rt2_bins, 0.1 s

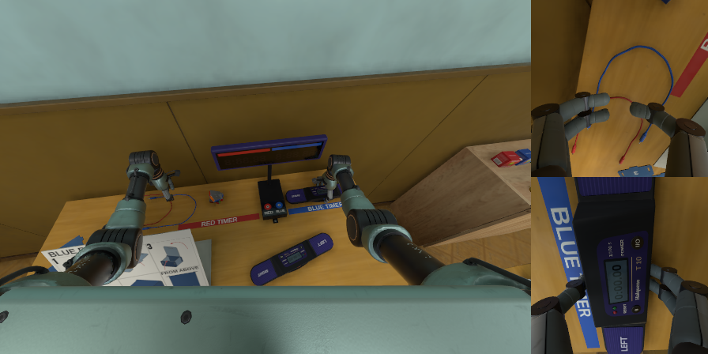R 578 -293 23, 0 0 -100, 99 15 0, 78, tips 0 -49 146, 12 46 147, -12 46 146. L 535 438 88, -1 2 -100, -91 -42 0, 24, tips 0 21 130, 12 -20 130, -12 -20 130. Base. Head 0 55. Camera 128 1 810, 57 0 -82, 0 -100 0

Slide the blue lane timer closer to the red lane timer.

0 121 129 128 128 128 128 127 128 128 128 128 128 128 128 128 128 128 128 128 128 128 128 206 128 128 128 128 128 128 128 128 128 128 128 128 128 128
